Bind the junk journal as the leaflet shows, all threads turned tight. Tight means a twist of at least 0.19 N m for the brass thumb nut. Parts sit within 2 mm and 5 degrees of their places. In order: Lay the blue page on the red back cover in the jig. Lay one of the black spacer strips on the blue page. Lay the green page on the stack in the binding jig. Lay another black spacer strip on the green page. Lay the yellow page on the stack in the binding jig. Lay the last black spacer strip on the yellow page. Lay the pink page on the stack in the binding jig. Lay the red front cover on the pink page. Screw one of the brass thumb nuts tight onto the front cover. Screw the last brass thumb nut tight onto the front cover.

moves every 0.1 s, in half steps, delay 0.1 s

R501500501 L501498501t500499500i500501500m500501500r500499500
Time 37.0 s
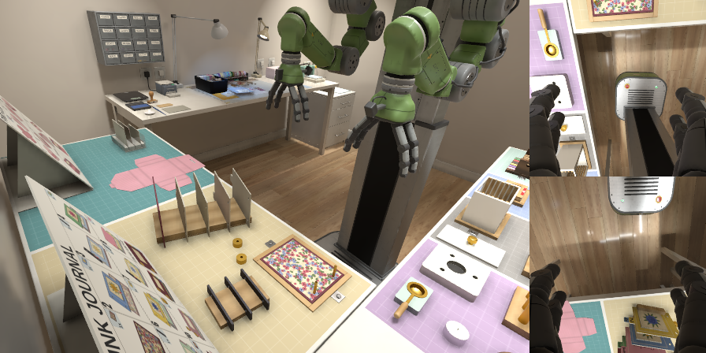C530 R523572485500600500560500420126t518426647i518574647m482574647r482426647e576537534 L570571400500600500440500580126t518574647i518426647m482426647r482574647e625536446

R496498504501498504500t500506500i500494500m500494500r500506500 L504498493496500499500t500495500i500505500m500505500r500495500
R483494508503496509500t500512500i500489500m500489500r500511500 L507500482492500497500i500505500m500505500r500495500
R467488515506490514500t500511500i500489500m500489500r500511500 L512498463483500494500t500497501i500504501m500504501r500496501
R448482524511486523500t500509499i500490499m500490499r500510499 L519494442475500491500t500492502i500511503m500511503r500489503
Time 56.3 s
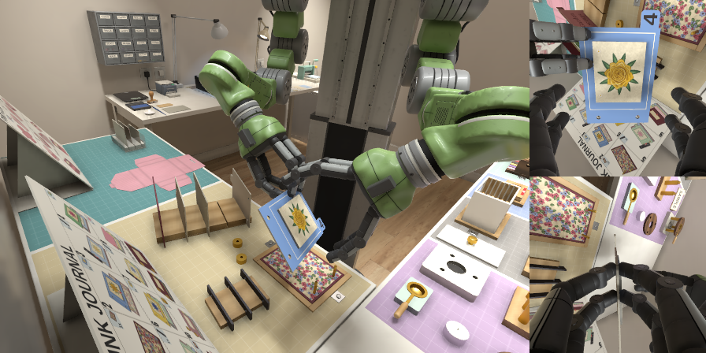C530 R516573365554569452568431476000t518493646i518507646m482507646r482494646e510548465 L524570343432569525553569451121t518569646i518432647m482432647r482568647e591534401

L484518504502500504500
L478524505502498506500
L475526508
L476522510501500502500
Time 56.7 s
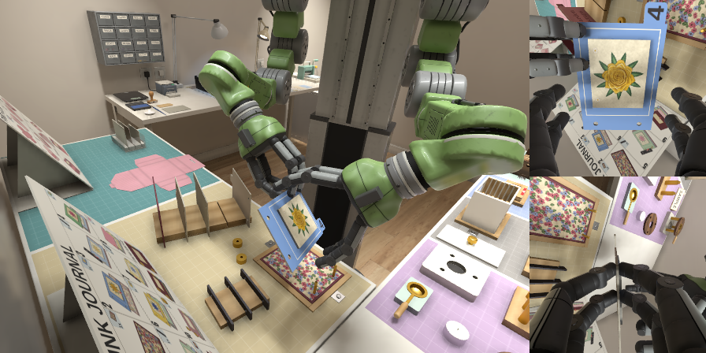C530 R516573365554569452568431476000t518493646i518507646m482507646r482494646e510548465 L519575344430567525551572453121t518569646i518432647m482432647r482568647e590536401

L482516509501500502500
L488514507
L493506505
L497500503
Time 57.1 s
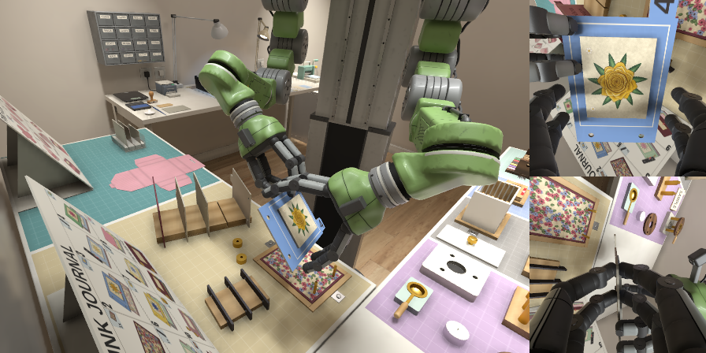C530 R516573365554569452568431476000t518493646i518507646m482507646r482494646e510548465 L516578345430566526551572453121t518569646i518432647m482432647r482568647e589538401

hold
Lt500495500i500502500m500502500r500498500
Lt500493500i500505500m500505500r500495500
Rm500481490r500516492
Li500504500m500504500r500496500
L499500503t500499500i500504500m500504500r500496500
Lt500499501i500504500m500504500r500496500
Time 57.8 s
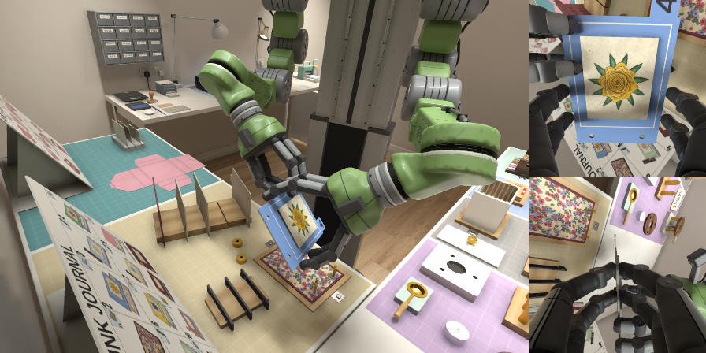C530 R516573365554569452568431476000t518493646i518507646m482507646r482494646e510548465 L516579345430566526551572453107t518562646i518438647m482438647r482562647e589538401

Lt500497500i500504500m500504500r500496500
Li500499500m500499500r500501500
Lt500499500i500503500m500503500r500497500
Lt500496501i500509501m500509501r500491501
Li500510501m500510501
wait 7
Rt500506497i500491495m500490495r500509496
Rt500499500i500499500m500499500r500501500
Ri500501500m500501500r500499500
Rt500499500i500501500m500501500r500499500
Rt500498500i500502500m500502500r500498500
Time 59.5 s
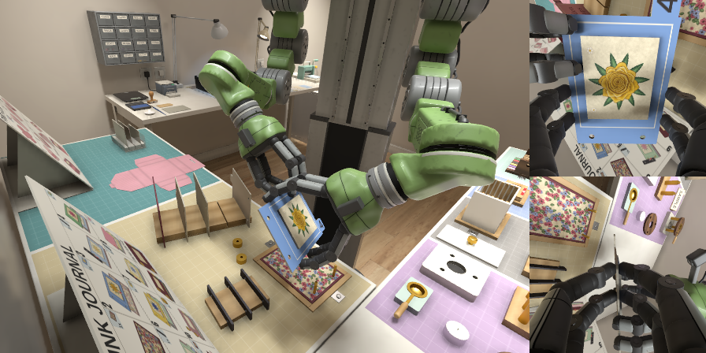C530 R516573365554569452568431476001t518491646i518508646m482508647r482491647e510548465 L516579345430566526551572453104t518561647i518440646m482441646r482561646e589538401

Rt500498500i500502500m500502500r500498500
Rt500493500i500507500m500507500r500493500
hold
Ri500505500
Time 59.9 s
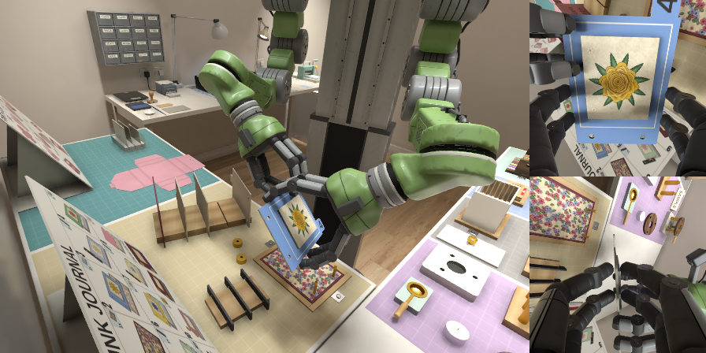C530 R516573365554569452568431476012t518485646i518514646m482514647r482486646e510548465 L516579345430566526551572453104t518561647i518441647m482441646r482561646e589538401

Ri500503500m500503500
Rr500499500
hold
R499498503
R498496505
R495490509 L503500501
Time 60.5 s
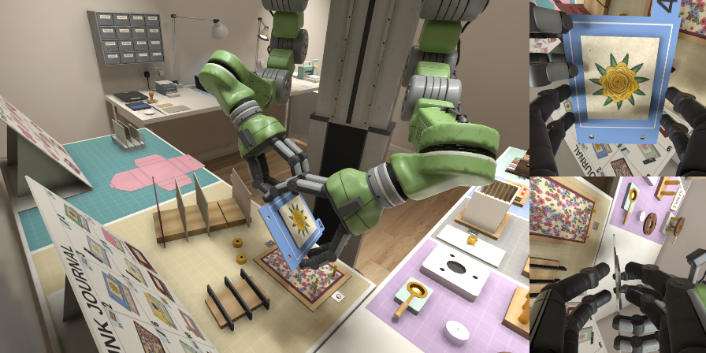C530 R516573365554569452568431476017t518484646i518516646m482517647r482484647e510548466 L516579345430566526551572453104t518561647i518441647m482441646r482561646e589538401

R486482514 L504502500
R480472521 L506508500501498497500
R478466524 L510514503502494495500
R479470522 L513524512505482487500
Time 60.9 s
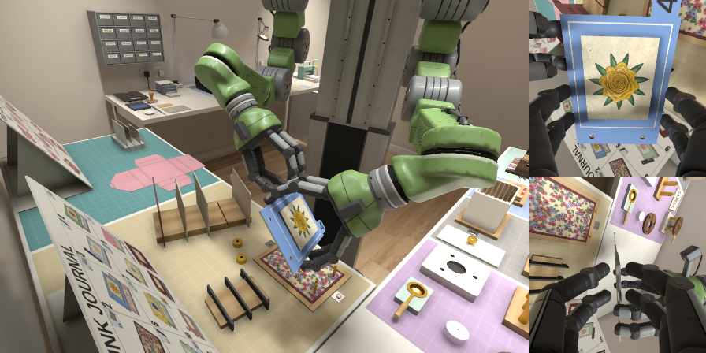C530 R513569368554569452568431476017t518484646i518517646m482517647r482484647e509546467 L517580345430567525552572454104t518561647i518441647m482441646r482561646e589538401

R485480515 L515536526507466475500
R493488509 L514546540512454467500
L514552550516444461500e515514567
R498504501502496504500 L515558557519438458500e514514561
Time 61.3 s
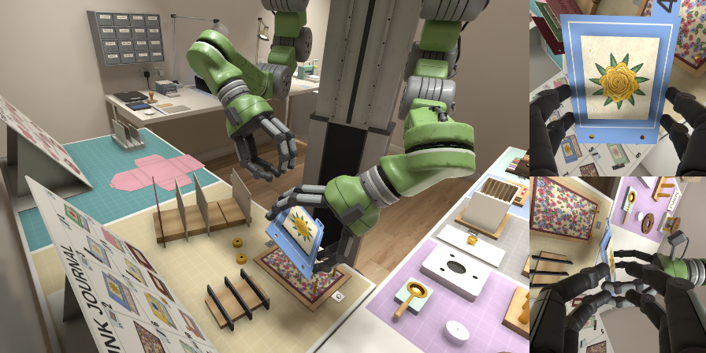C530 R510565371554569452568431476017t518484646i518517646m482517647r482484647e509545467 L520589350439578513575562477104t518561647i518441647m482441647r482561646e592541413

R491518495502488510500e496498491 L513558559521434457500e512518549
R479538485504476520500e484496461 L513556559519434458500e508512536
R469564476505462534500 L512556562517434456500
R459580469507450545500 L508550562515436457500
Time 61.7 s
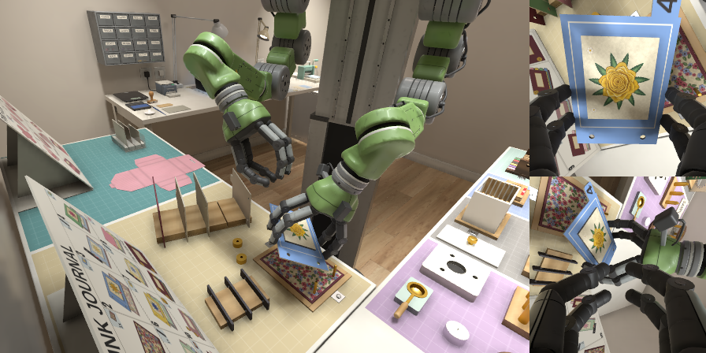C530 R507571369551576460578439484017t518484646i518517646m482517647r482484647e506545459 L524602363464593502590534525104t518561647i518441647m482441647r482561646e594543422

R454592467507444549500 L500544563510440457500
R451596466506440552500 L495540556507450460500
R452598468507440553500 L491536542505464470500
R456594471506442552500 L494532526503478481500
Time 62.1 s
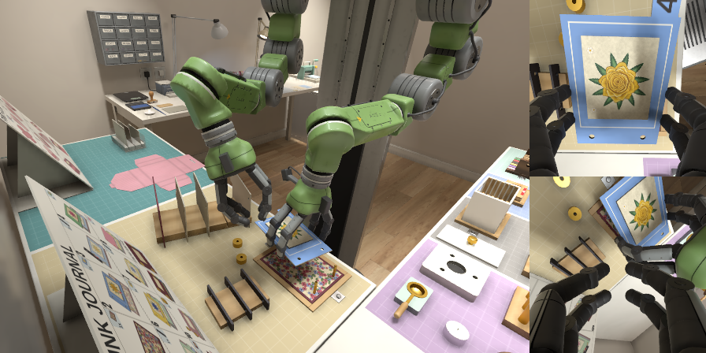C530 R496592362533593483593470519017t518484646i518517646m482517647r482484647e502546442 L524612375494600499579506562104t518561647i518441647m482441646r482561646e588541421

R461588473507446549500 L498524512501492491500
R469572478506456541500 L500514504
R481546486503470529500 L502506504
R489526494501484517500
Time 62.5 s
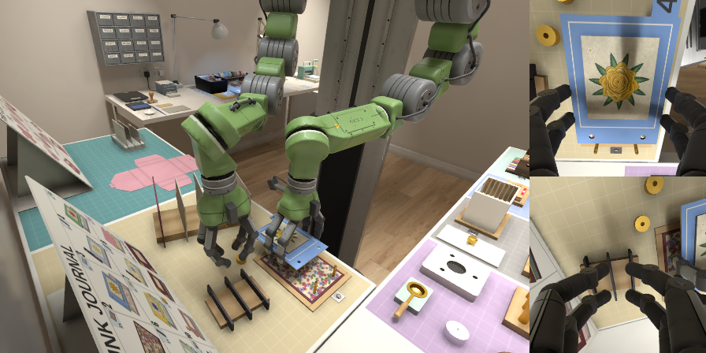C530 R487610357507600497585496552017t518484646i518517646m482517647r482484647e503548433 L523617377500600499575500566104t518561647i518441647m482441646r482561646e586542420

hold
hold
hold
L500498500
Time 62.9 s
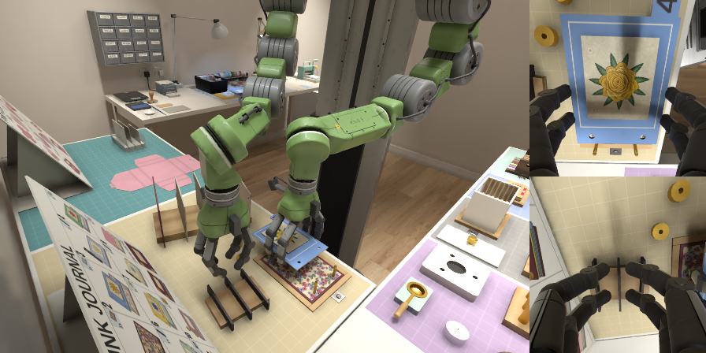C530 R486612356502600497583500555017t518484646i518517646m482517647r482484647e504548433 L523617377500600499575500566104t518561647i518441647m482441646r482561646e587542420

Re500486500 L503498497e497488497
L508500493e498490496
L514502486
L522504480502498499500
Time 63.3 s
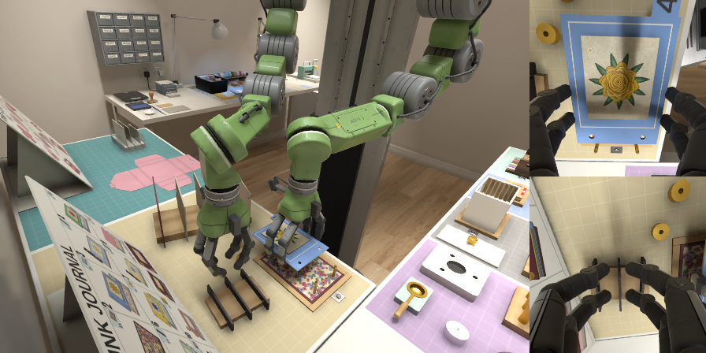C530 R486612356502600497583500555017t518484646i518517646m482517647r482484647e504547433 L524617376500600500575500566104t518561647i518441647m482441646r482561646e587540419

L525500472
L527502470
L524502473
L520502479
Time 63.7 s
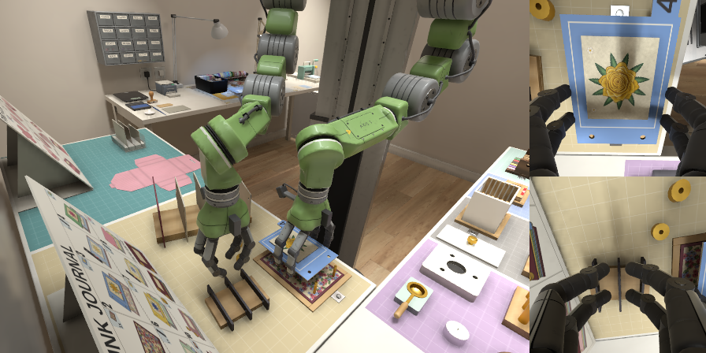C530 R486612356502600497583500555017t518484646i518517646m482517647r482484647e504547433 L529618369500600501574499567104t518561647i518441647m482441646r482561646e587541418

L513504488
L505508496
L502510499
L501512502501500502500
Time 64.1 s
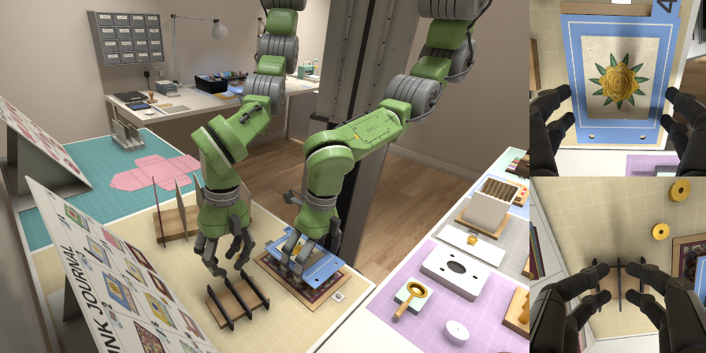C530 R486612356502600497583500555017t518484646i518517646m482517647r482484647e504547433 L531620367500600501574500567104t518561647i518441647m482441646r482561646e587542417

L501512502
L501510502
L502508504
L501504502
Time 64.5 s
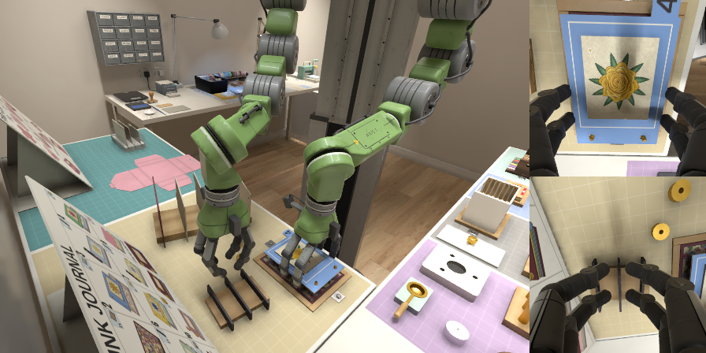C530 R486612356502600497583500555017t518484646i518517646m482517647r482484647e504547433 L532622367499600501574500567104t518561647i518441647m482441646r482561646e587542417

hold
hold
hold
L501502502
L501506502
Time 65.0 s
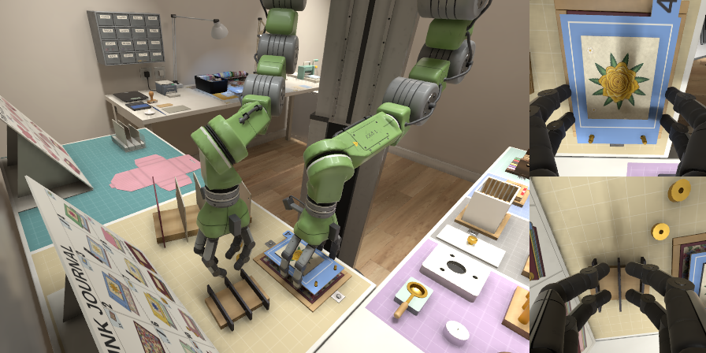C530 R486612356502600497583500555017t518484646i518517646m482517647r482484647e504547433 L531623367499600501574500567104t518561647i518441647m482441646r482561646e587543417

L501510502
L501512502t500497501i500506501m500506501r500494501
L502512504t500499500i500502500m500502500r500498500
L501506502t500501500i500499500m500499500r500501500
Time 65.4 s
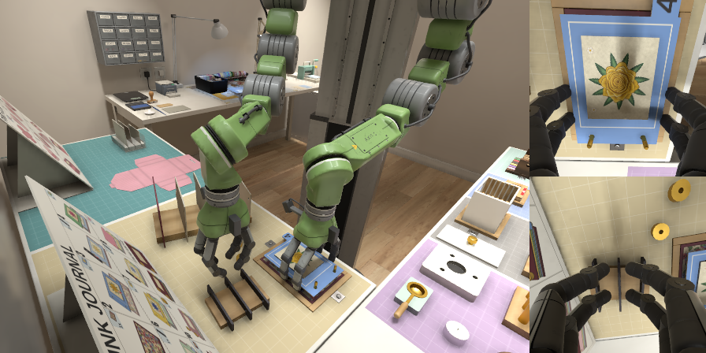C530 R486612356502600497583500555017t518484646i518517646m482517647r482484647e504547433 L532625367499600501574500567105t518561647i518440647m482441646r482561646e587544417

Lt500501500r500501500
Lt500502500i500498500m500498500r500502500
Lt500502500i500497500m500497500r500502500
Lt500505500i500493500m500493500r500505500
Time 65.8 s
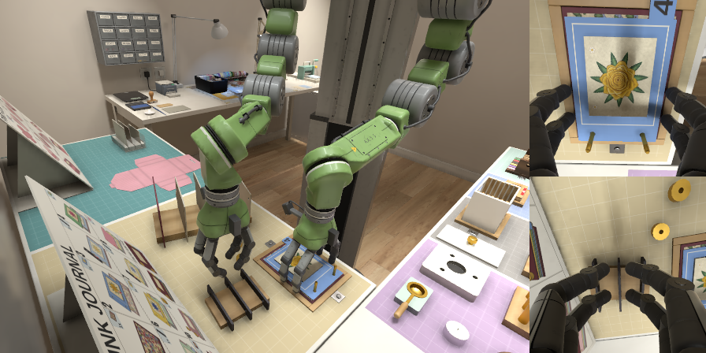C530 R486612356502600497583500555017t518484646i518517646m482517647r482484647e504547433 L532626367499600501574500567109t518563647i518439646m482439646r482563646e587544417

L501498502t500508500i500489500m500489500r500510500
L501494502t500508500
L501486502
L501478502t500496500i500504500m500505500r500495500
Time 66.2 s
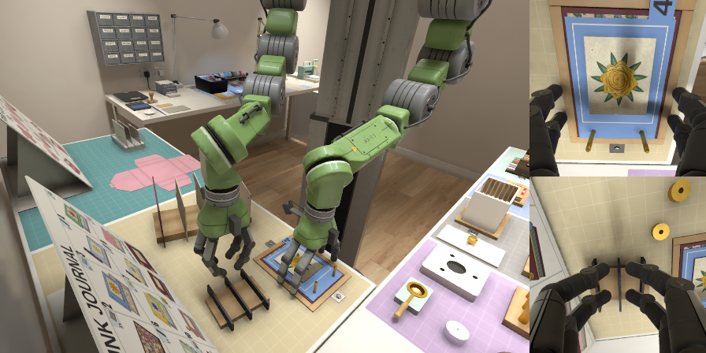C530 R486612356502600497583500555017t518484646i518517646m482517647r482484647e504547433 L532625367499600501574500567126t518572647i518427646m482427646r482573646e587543417

L498460496499504503500t500484500i500511500m500511500r500488500
L495442487499512507500t500487500i500512500m500512500r500487500
L490430470497528519500t500492500i500512500m500512500r500488500
L484426450495544530500t500497500i500512500m500512500r500487500
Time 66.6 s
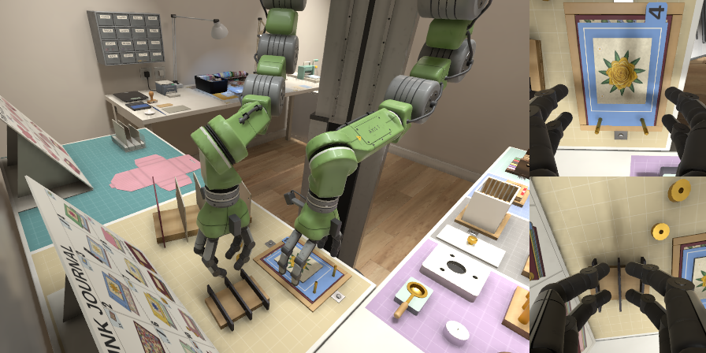C530 R486612356502600497583500555017t518484646i518517646m482517647r482484647e504547433 L530616365495600500578504562104t518559647i518439647m482439647r482560646e589540418

L480428435494556537500t500497500i500512500m500512500r500487500
L473430424491562542500t500495500i500512500m500512500r500487500
L472436421490566543500t500493499i500512500m500512500r500487500
L472438421488566544500t500492499i500512500m500512500r500487500
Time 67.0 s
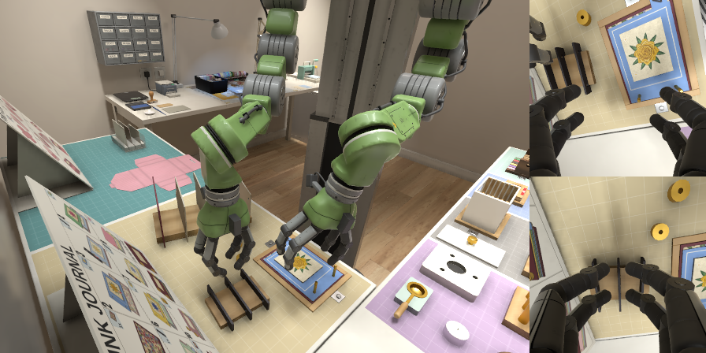C530 R486612356502600497583500555017t518484646i518517646m482517647r482484647e504547433 L525600350467594503592531524084t518554647i518454647m482454647r482545646e588539410

L472436421488566544500t500491500i500512500m500512500r500488500
L473436423488564544500t500491500i500512500m500512500r500488500
L474440426489560541500t500491500i500511500m500511500r500495500
L476448436490552539500t500489500i500505500m500505500r500495500
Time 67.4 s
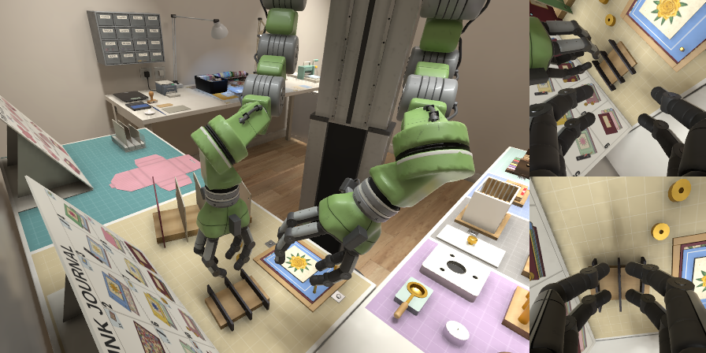C530 R486612356502600497583500555017t518484646i518517646m482517647r482484647e504547433 L518587333443580518577559478058t518542646i518468647m482468647r482530646e584535390

L481458454492538529500t500488500i500504500m500504500r500496500
L489472474494522518500t500489500
L496486491497510508500t500498500i500508499m500507499r500494499
Lt500499500i500501500m500501500r500499500
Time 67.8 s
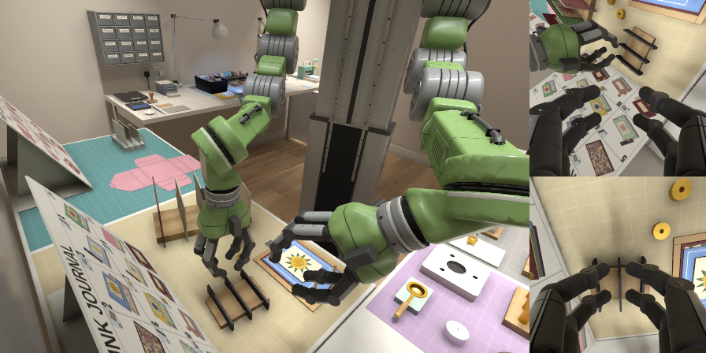C530 R486612356502600497583500555017t518484646i518517646m482517647r482484647e504547433 L514580324435570530557571458039t518528646i518473647m482473647r482526646e582530378

Lt500498500i500501500m500501500r500499500
Lt500494499i500505499m500505499r500495499
R503498501 Lt500500501i500499500m500499500r500501500
R516496507 Lt500499500
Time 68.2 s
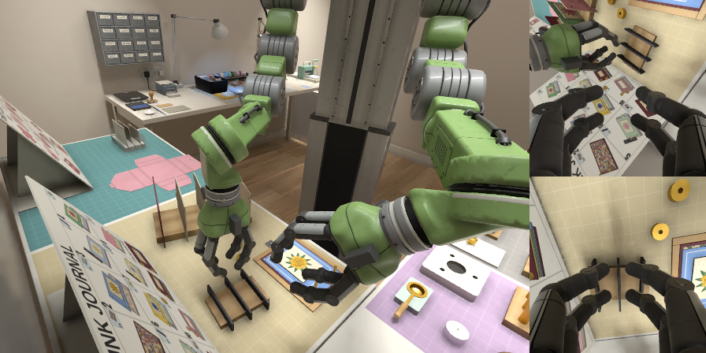C530 R486612356502600497583500555017t518484646i518517646m482517647r482484647e504547433 L514579324435570530557571458032t518526646i518478646m482478646r482522646e581530378

R532492511 Lr500504501
R545494514 Lt500499500
R548498517 Lm500499500
R535502512 Li500499500
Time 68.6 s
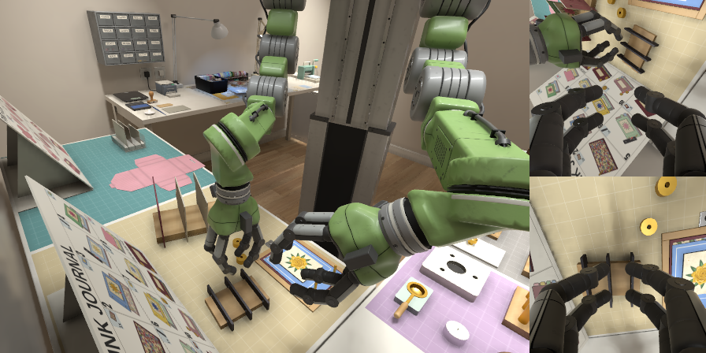C530 R493611358502600496583500555017t518484646i518517646m482517647r482484647e508549437 L514579324435570530557571458035t518526647i518475646m482475646r482526647e581530378

R518506506
hold
hold
L499498503
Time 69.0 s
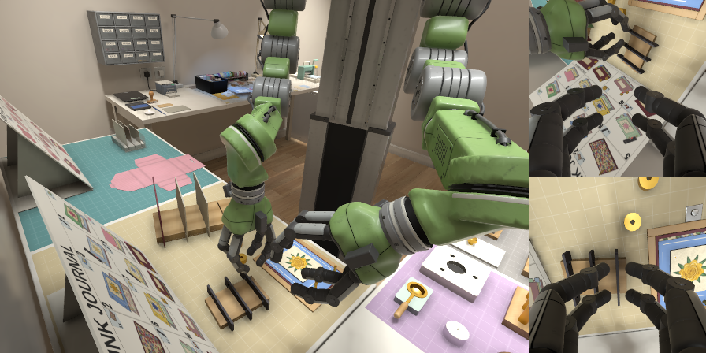C530 R497612359502600497583500555017t518484646i518517646m482517647r482484647e508549437 L514579324435570530557571458036t518526647i518474646m482474646r482526647e581530378

hold
hold
hold
R501504502
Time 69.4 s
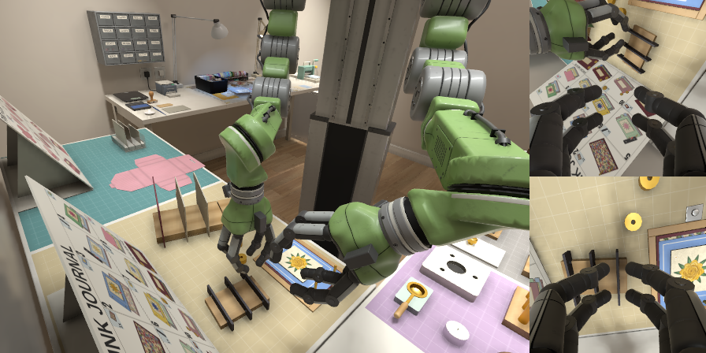C530 R497612359502600497583500555017t518484646i518517646m482517647r482484647e508549437 L514579324435570530557571458036t518526647i518474646m482474646r482526647e581530378

R499512503
R498520505
R498526505500498500500
R498530505
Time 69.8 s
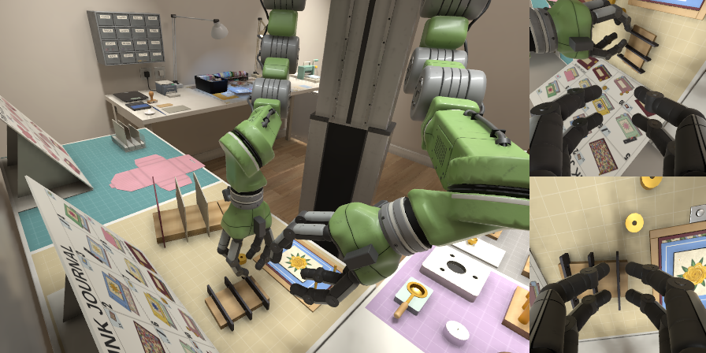C530 R497616359502600497583500556017t518484646i518517646m482517647r482484647e508550437 L514579324435570530557571458036t518526647i518474646m482474646r482526647e581530378

R498530505
R500530504
R502526504498500501500
R501518502
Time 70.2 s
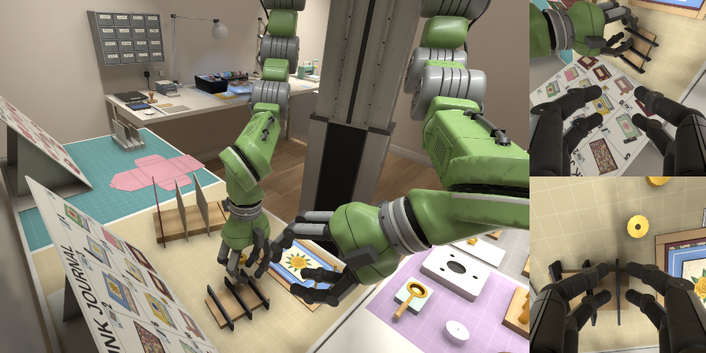C530 R496623359502600497583500556017t518484646i518517646m482517647r482484647e508551437 L514579324435570530557571458036t518526647i518474646m482474646r482526647e581530378

R501512502
R499504503
hold
hold
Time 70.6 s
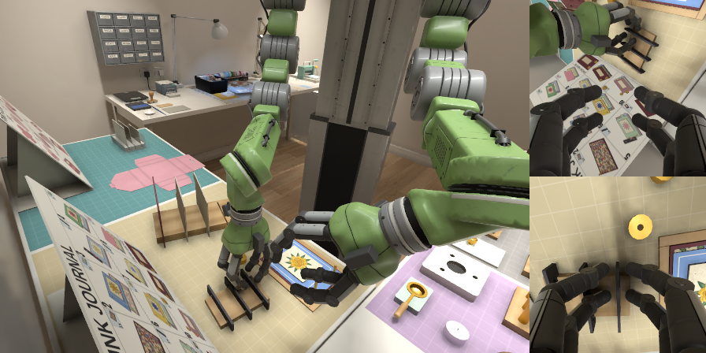C530 R496624359502600496583500556017t518484646i518517646m482517647r482484647e508552437 L514579324435570530557571458036t518526647i518474646m482474646r482526647e581530378

hold
Rt500504500i500495500m500495500r500505500
hold
Rt500504500i500495500m500495500r500505500
Rt500504500i500495500m500495500r500505500
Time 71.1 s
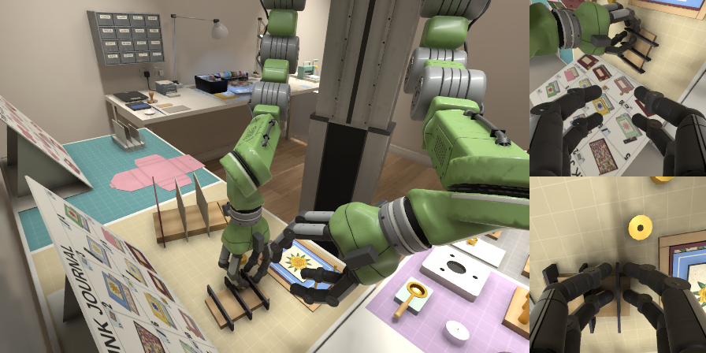C530 R496624359502600496583500556008t518488646i518512646m482512647r482488647e508552438 L514579324435570530557571458036t518526647i518474646m482474646r482526647e581530378

Rt500504500i500495500m500495500r500505500
Rt500504500i500495500m500495500r500505500
Rt500504501i500495500m500497500r500502500
Rt500502499i500495498m500495498r500505498
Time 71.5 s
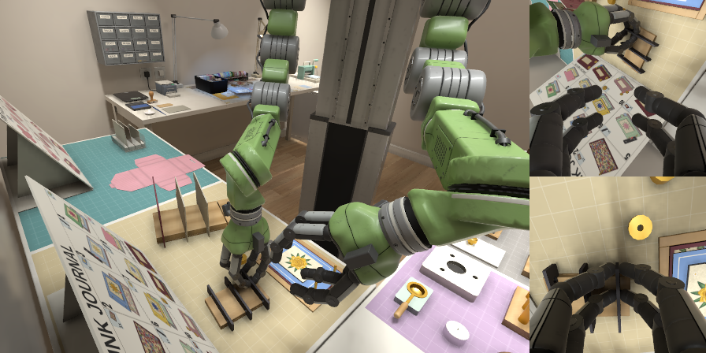C530 R496624359502600496583500556001t518491647i518509647m482509647r482491647e508552438 L514579324435570530557571458036t518526647i518474646m482474646r482526647e581530378

Rt500507496i500488494m500487494r500513494
Rt500512493i500481489m500480489r500520489
Rt500513493r500520489
Rt500512494
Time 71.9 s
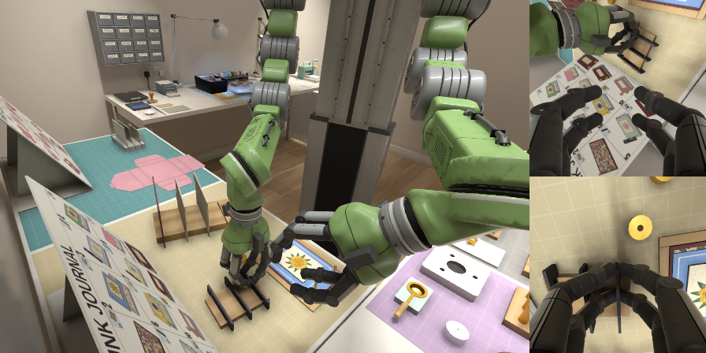C530 R496624359502600496583500556000t518492646i518507646m482507646r482493646e508552438 L514579324435570530557571458036t518526647i518474646m482474646r482526647e581530378

Rr500519490
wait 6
R501496502
R501490502
R501480502
R499470503
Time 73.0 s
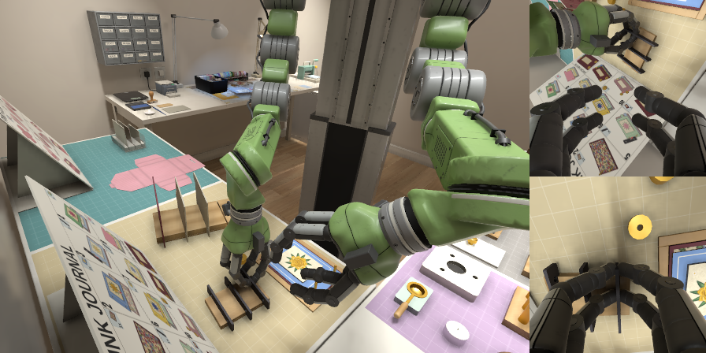C530 R496623359502600496583500556000t518492646i518507646m482507646r482493646e508552438 L514579324435570530557571458036t518526647i518474646m482474646r482526647e581530378

R499466503
R499470503
R502484504
hold
